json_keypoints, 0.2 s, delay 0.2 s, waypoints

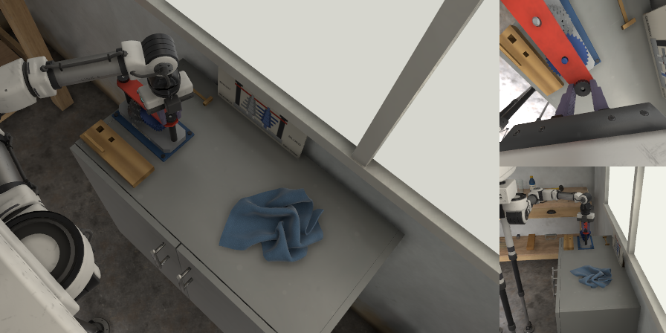R 639 193 145, 0 0 -100, 95 -32 0, 27. Base. Camera 292 -294 1081, 37 25 -90, 67 -73 7
{"arm": {"points": [638.5, 193.3, 264.9, 616.6, 200.8, 144.8, 661.5, 185.6, 145.0]}, "base": [0.0, 0.0, 0.000]}

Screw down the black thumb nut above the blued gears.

{"arm": {"points": [639.0, 193.0, 264.9, 632.9, 210.9, 144.9, 645.2, 175.5, 144.9]}, "base": [-0.4, 0.3, 0.000]}
